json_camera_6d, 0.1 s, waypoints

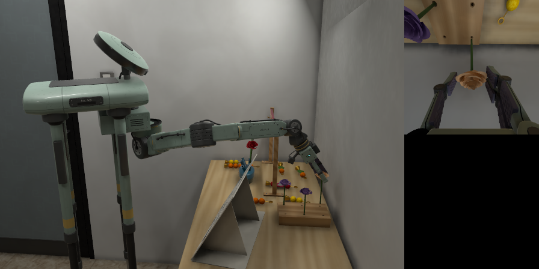R 495 169 1564, 58 80 18, 12 -29 95, 56. Base. Camera 802, -2 -96 -29
{"arm": {"position": [0.495, 0.169, 1.564], "rotation": [-0.809, 0.526, 0.262, 0.116, -0.293, 0.949], "gripper": 0.056}, "base": [0.000, 0.000, 0.000]}

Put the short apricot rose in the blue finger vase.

{"arm": {"position": [0.495, 0.165, 1.563], "rotation": [-0.815, 0.522, 0.253, 0.114, -0.284, 0.952], "gripper": 0.044}, "base": [0.000, 0.000, 0.000]}
